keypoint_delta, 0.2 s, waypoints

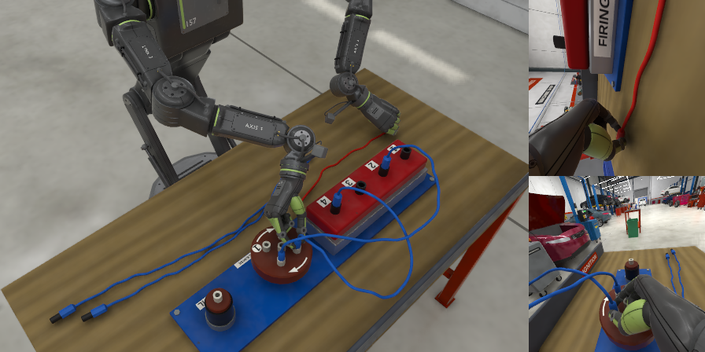R 77 873 571, 39 70 -60, -83 -2 -56, 0, tips 17 40 122, 16 63 125, 6 45 63, -10 43 56, -22 41 51. L 393 990 1055, 59 71 38, -54 0 84, 4, tips 15 -34 124, 16 -60 125, 7 -45 63, -10 -43 56, -22 -42 51. Base. Camera 1004, 0 76 66, 100 0 0

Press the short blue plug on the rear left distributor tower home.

R499507498504504506497504500t504537477i509455473r500500500l500500500 L501500499502501497497501504t501491498i501508498m500500500r500501500l501500500 B500500500
